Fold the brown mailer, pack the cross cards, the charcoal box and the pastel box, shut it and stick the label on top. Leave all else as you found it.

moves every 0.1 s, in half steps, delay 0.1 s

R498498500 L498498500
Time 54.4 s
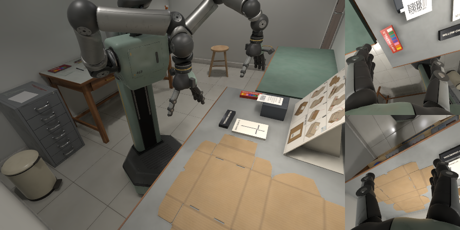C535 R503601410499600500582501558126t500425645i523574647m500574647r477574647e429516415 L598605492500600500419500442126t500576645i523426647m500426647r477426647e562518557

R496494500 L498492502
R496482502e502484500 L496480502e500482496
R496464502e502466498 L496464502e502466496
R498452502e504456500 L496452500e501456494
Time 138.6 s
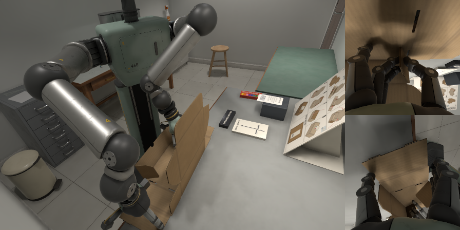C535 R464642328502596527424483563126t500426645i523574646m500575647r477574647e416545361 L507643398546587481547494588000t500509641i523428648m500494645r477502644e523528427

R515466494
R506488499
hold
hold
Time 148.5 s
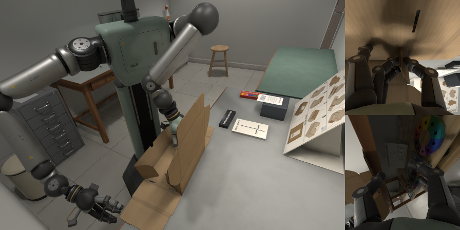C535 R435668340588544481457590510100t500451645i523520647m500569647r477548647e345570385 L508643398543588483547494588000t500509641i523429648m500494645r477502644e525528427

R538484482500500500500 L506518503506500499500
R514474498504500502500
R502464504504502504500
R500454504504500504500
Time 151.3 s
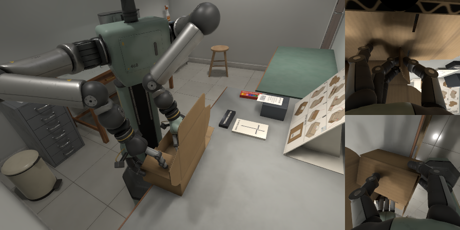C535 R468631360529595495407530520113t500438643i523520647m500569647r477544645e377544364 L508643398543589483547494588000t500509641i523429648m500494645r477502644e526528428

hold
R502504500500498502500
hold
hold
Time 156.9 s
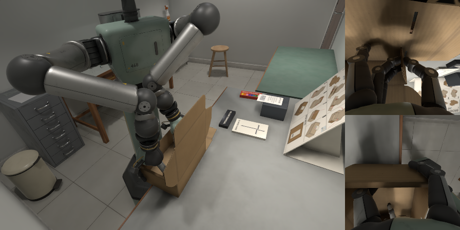C535 R468644360493600496409495541101t500451645i523519646m500569647r477550646e409539361 L508643397543589484548492587000t500509641i523425647m500494645r477499645e525528427

R504490500500482502500m500499499r500487500
R504476500500480500500
R500460502499488488500t500494498r500502501
R496448504497500472500t500490496m500501500r500506500e411480504
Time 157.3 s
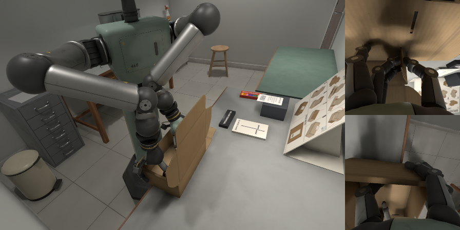C535 R468642360492600495404494528095t500455646i523513645m500568646r477544646e409538361 L508643397543589484547493588000t500509641i523425646m500494645r477500645e525528427

R490444503498504466500t500488495r500509500
R488446503498504466500t500490495r500507499
R490460501495510469500t500495498r500501500
R490478499497520477500t500503502r500497500
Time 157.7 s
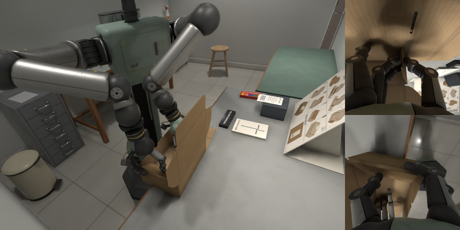C535 R467631360515599493406517528107t500444642i523513644m500569646r477552647e387535363 L508643397544589484547492588000t500509641i523425646m500494645r477500645e525528427

R488492497496528483500t500507503r500495500
R489502495495530489500t500507503
R492510497497520494500t500505502r500495500
R500516500r500493500
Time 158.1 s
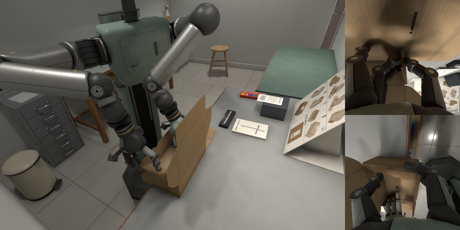C535 R464629359527595485416531546103t500448644i523512644m500569646r477550646e375538366 L508643397544589484547492588000t500509641i523425646m500494645r477500645e525528427

R504524500r500491501
R504532500r500491501
R502534500r500494501
R500536502t500501501r500497501e513512495
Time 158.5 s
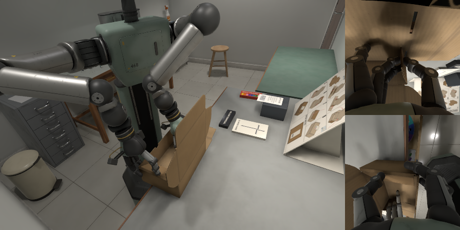C535 R465633358528595484417532546101t500450645i523512644m500569646r477545647e376540365 L508643397544589484547492588000t500509641i523425646m500494645r477500645e525528427

R502536502504500504500t500504502r500502500
R504532502t500507502r500506499
Rt500512503r500509498
R502526502t500515503r500509497
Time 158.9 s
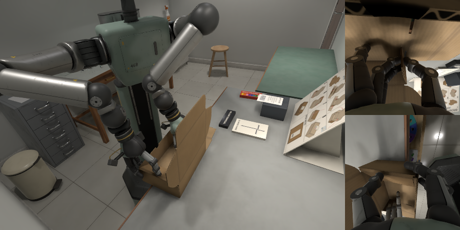C535 R465634359531593482419536546104t500447644i523512644m500569646r477546647e374541366 L508643397544588484548492588000t500509641i523424646m500494645r477499645e525528427

Rt500515503r500502499
Rt500516503r500497501
hold
Rr500496501
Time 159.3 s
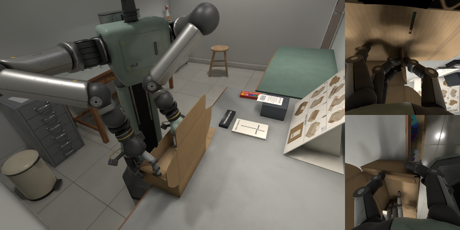C535 R465634359532593481419537546101t500451646i523512644m500569646r477551645e374541366 L508643397544588484548492588000t500509641i523424646m500494645r477499645e525528427

R500530504t500512501r500496501
R502528504509502513500t500511499r500494501
R504524504509504513500t500510498r500492501
R504518504509498513500t500509497r500490501
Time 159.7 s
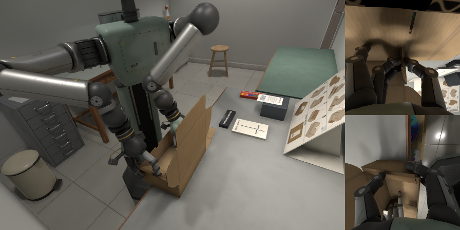C535 R466634359532593481420537547100t500451646i523512644m500569646r477549647e374541366 L508643397544588484548492588000t500509641i523424646m500494645r477499645e525528427

R504510504509488513500t500507497r500490500
R506502505508478515500t500506499r500492499
R510494503510470517500
R510492501508466519500
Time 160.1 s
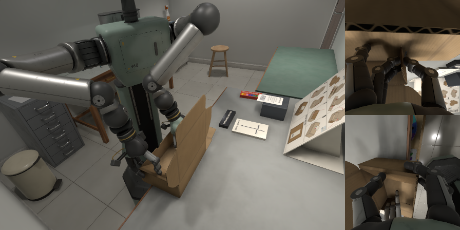C535 R466634359528595487414531540097t500454643i523512644m500569646r477543647e377540365 L508643397543589484548492587000t500509641i523425646m500494645r477499645e525528428

R510492501506466517500t500495503r500508500
R508498501504468517500t500493503r500513499
R508504501504470517500t500494502r500515499
R510514503502472518500t500498500r500511499
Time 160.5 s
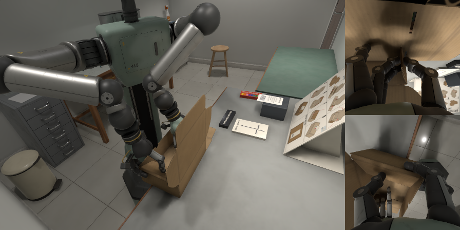C535 R468633359518598496403519518100t500451646i523512644m500569646r477552646e385537363 L508643397543589484548492588000t500509641i523425646m500494645r477499645e525528428

R509522505502474520500t500501499r500499500
R507532505499488524500r500492501e577494493
R506540505495504526500t500503498r500490501
R504532504494518521500t500504499
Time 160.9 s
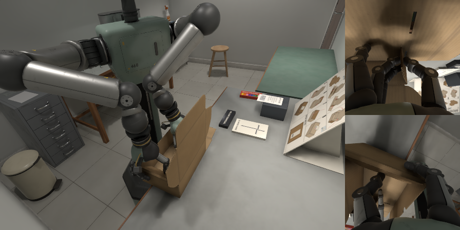C535 R469638359504600498400504505101t500450645i523513644m500569646r477553646e398535362 L508643397543589484548492587000t500509641i523425646m500494645r477499645e525528427

R500522502496528516500r500496500
R496516500497534512500t500504501r500493500
R494516499497536508500t500503502r500491499
R492516497500540504500
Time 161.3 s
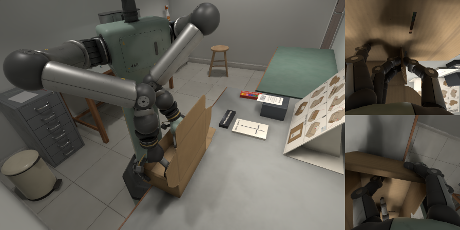C535 R469640359494600495402495521100t500451644i523511643m500569646r477550646e408536362 L508643397544589484548492588000t500509641i523425646m500494645r477499645e525528427

R489514495500548502500t500499502r500496500
R489512493498554502500t500498502r500494501
R489508489498558502500t500496502r500491501
R489506487498558504500t500493501r500487501
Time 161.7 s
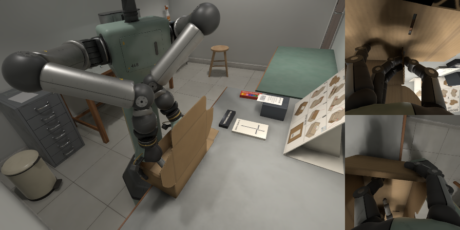C535 R468640361494600497406496535098t500453645i523513644m500569646r477553646e407537361 L509643397544588484548492587000t500509641i523424646m500494645r477497646e525528427

R494506483496556504500t500490501m500500501r500485501
R498506482494552503500t500487499m500499501
R500506480
hold
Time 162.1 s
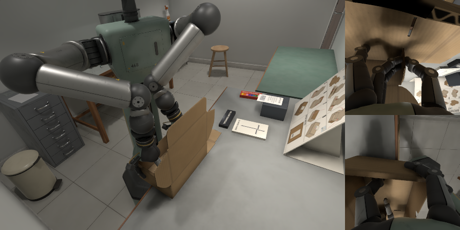C535 R466640362495600498409496542098t500453646i523513644m500570647r477553647e404538361 L510643396544588483548493587000t500510642i523424645m500494645r477494647e526528428

hold
R504502480496532504500
R508500483498518504500
R510500485498508504500e526492503
R511498493496496504500t500499499r500495499e526490503
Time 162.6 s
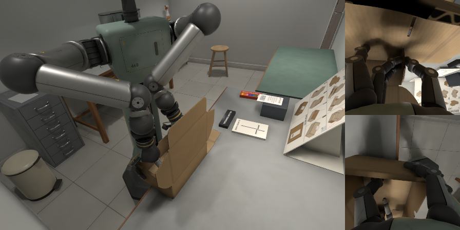C535 R466640361494600499407495537100t500451646i523511644m500569647r477551647e404538361 L509643396544588483548493588000t500510642i523424645m500494645r477494647e526528427

R510498497497484506500
R508500499500478504500t500504498
R506504501500474502500t500505499r500494499
R502508500498472502500t500505499r500492499
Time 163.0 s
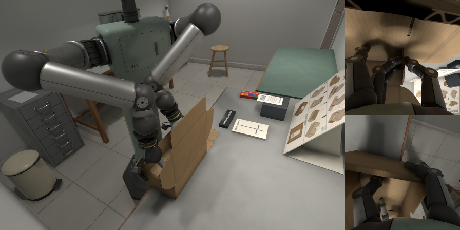C535 R468640359493600497403493522101t500450644i523513645m500569647r477550646e408536361 L509643396543589484547493588000t500510642i523424646m500494645r477495647e525528427

R502514500498480502500t500504500r500491499
R504518500500488500500
R504518500500494500500t500496502r500502502
R502516500t500494503r500500503
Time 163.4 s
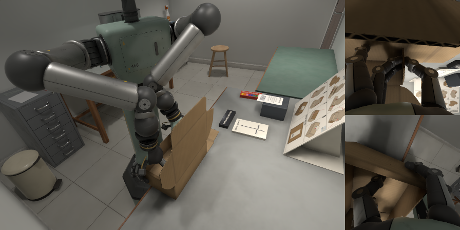C535 R468643359492600496400492506097t500454644i523514645m500569647r477546645e409537361 L509643397543589484547493588000t500510642i523424646m500494645r477495647e525528427

hold
Rt500494502r500496502
Rt500497500m500500499r500494500
Rt500500499r500492499
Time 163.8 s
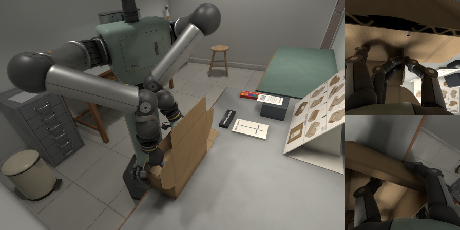C535 R468644359492600496400492505104t500448646i523513644m500569647r477550648e410538361 L509643397543589484547493588000t500510642i523424646m500494645r477495647e525528427

hold
Rt500508497r500498498
R502496500500510498500t500509497m500500501
R500492498500518498500t500510497r500497499
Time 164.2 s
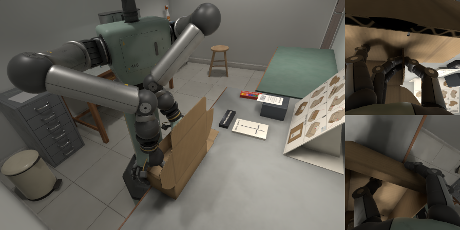C535 R468645359492600496400492505102t500449645i523513644m500569646r477549646e410538361 L509643397543589484547493588000t500510642i523424646m500494645r477495647e525528428

R496488498498522500500t500509497r500494499
R496482498498522500500t500505499m500498501r500492500
R498482498500520500500t500499502m500499500r500491501
R498484498500516500500
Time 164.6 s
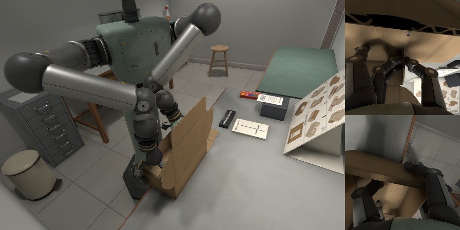C535 R467642358492600497402493520094t500457642i523512644m500569647r477548646e408537361 L509643397543589484547493588000t500510642i523424645m500494645r477495647e525528428

R500488498498510500500
hold
R502496498500502500500
hold
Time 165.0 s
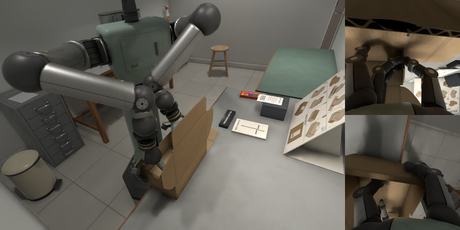C535 R467641358492600497404493526097t500454645i523512644m500568647r477546647e407537361 L509643397543589484547493588000t500510642i523424645m500494645r477496647e525528427

hold
Rt500510500i500490498r500503500
Rt500519501i500486494r500505500
R500498500t500519500i500487493r500506499
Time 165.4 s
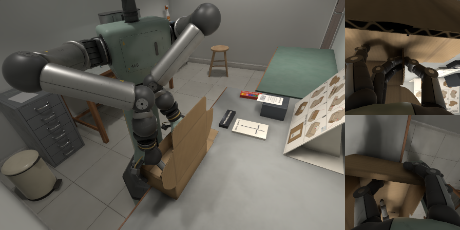C535 R467641358492600497404493526094t500456645i523508643m500568647r477547647e407537361 L509643397543589484547493588000t500510642i523424645m500494645r477496647e525528427

Ri500487493
Ri500488492r500500499
Ri500488492r500497501
Ri500488492
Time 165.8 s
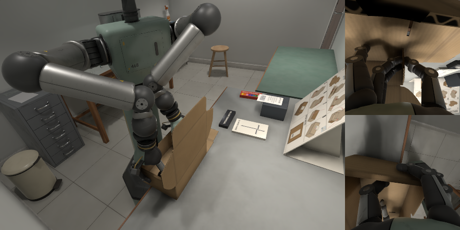C535 R467641358492600497404493526081t500469645i523496637m500568647r477551646e407537361 L509643397543589484547493588000t500510642i523424645m500494645r477496647e525528427

hold
hold
hold
hold
Lt500515501i500500499m500493500r500493500
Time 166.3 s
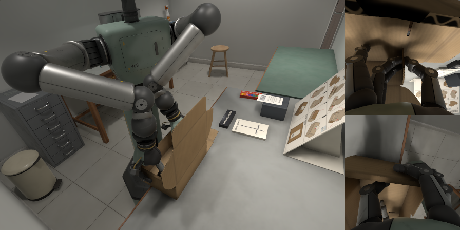C535 R467641358492600497404493526080t500470645i523491634m500568647r477549647e407537361 L509643397543589484547493588000t500510642i523424646m500494645r477496647e525528427

Li500500499m500491502r500490502
Lt500515501i500501500m500488503r500485505
Lt500517501i500502502m500487503r500485504
Lt500518500m500488502r500484503
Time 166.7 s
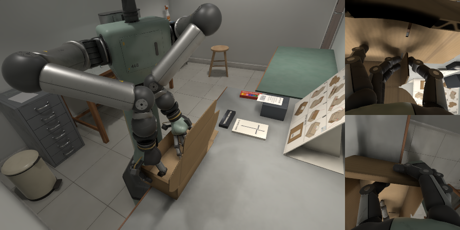C535 R467641358492600497404493526079t500471645i523491634m500568647r477549647e407537361 L509644397543589484546494588020t500523643i523421643m500485647r477484650e526528428

Lt500512500m500489501r500484502
Lm500489500r500484501
Lt500502500m500489500r500484501
Lm500489500r500484500
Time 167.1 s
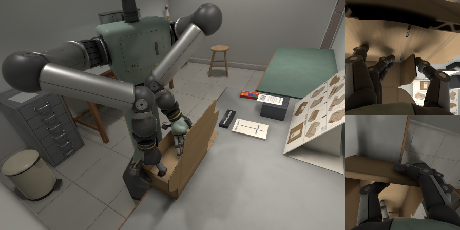C535 R467641358492600497404493527079t500471645i523491634m500568647r477549647e407537361 L509644397542589483546495589047t500536643i523421645m500472648r477466652e527528428

Lm500489499r500484499
Lm500489499r500484498
Lm500489499r500484498
L495508506m500491499r500484497
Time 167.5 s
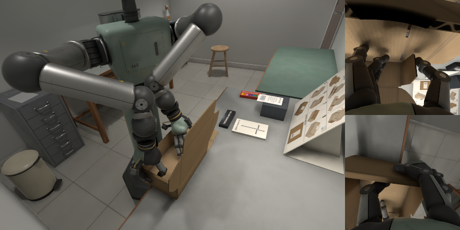C535 R467641358492600497404493527079t500471645i523491634m500568647r477549647e407537361 L509644397542589483546495589058t500537643i523421645m500460648r477449652e527528428

L493492505r500488497
L493470505
L500440502
L502420502i500501500e493430525
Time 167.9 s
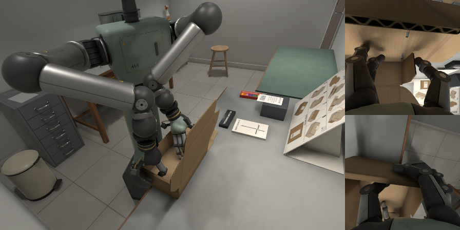C535 R467641358492600497404493526079t500471645i523489633m500568647r477549647e407537361 L508641398542589485547492588067t500536643i523423646m500452647r477433649e526526428

L502412504e484416534
L500418504t500501501e492432533
L500448502t500502501r500499499
Rr500499500 Lt500503502
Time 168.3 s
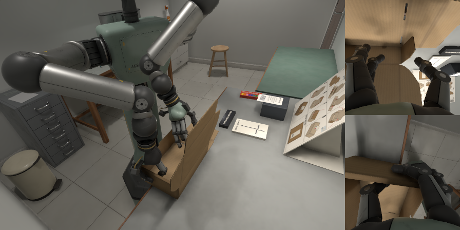C535 R467641358492600497404493526079t500471645i523488632m500568647r477549647e407537361 L508624398543589485548491588068t500537643i523424646m500452647r477432648e525511435

Ri500497497 L502498502t500503501m500499500r500499499
Rt500506499 Lt500503501
Ri500497496 Lt500497500i500503500m500509500
Lt500490500i500508502m500514500
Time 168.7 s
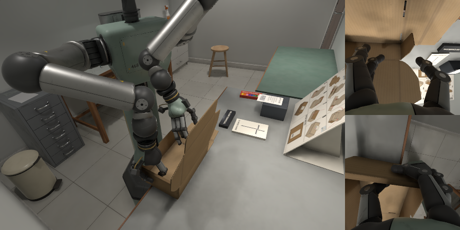C535 R467641358492600497404493526079t500472645i523488632m500568647r477548647e407537361 L508622398543589486547491588071t500540644i523424646m500451647r477431647e525509436

Rt500503500i500498497 Li500516505m500512501
Lt500492500i500516504m500510501
Li500516504m500509501
Lt500498500i500516503m500510501
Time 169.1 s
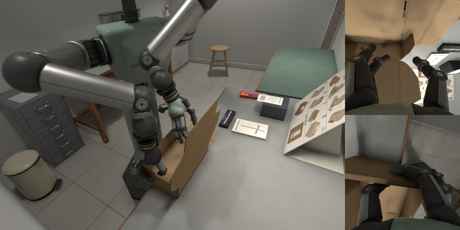C535 R467641358492600497404493526077t500474645i523487630m500568647r477548647e407537361 L508621398543589486547491588050t500532644i523438649m500464647r477431647e525509436

Lt500499500i500516502m500510500
Lt500501500i500516501m500511499
Li500516500m500511499
Li500516499m500509499
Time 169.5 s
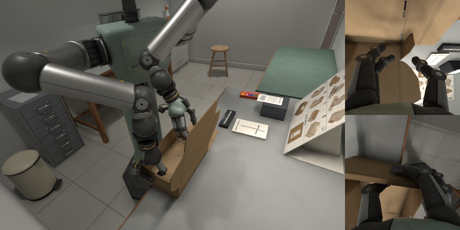C535 R467641358492600497404493526076t500474645i523487630m500568647r477548647e407537361 L508621398543589486547491588037t500531645i523457652m500476648r477431647e525509436

Li500516498
Li500514497
Li500511497
Li500508497m500501500
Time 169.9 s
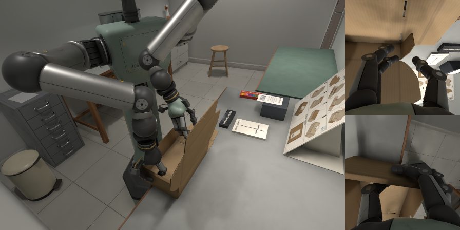C535 R467641358492600497404493526076t500474645i523487630m500568647r477548647e407537361 L508622398543589486547491588029t500531645i523476650m500485647r477431647e525509436

Li500507497
L502500500i500504498
hold
hold
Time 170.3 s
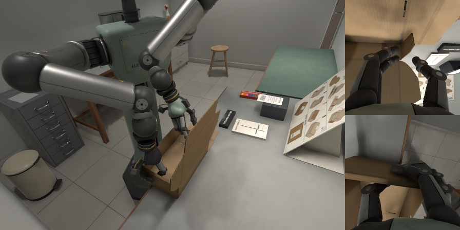C535 R467641358492600497404493526076t500474645i523487630m500568647r477548647e407537361 L508622398543589486547491588028t500531645i523485647m500485647r477431647e525509436

hold
L497502490491504511500
L495506477483510522500
L493508475481510528500
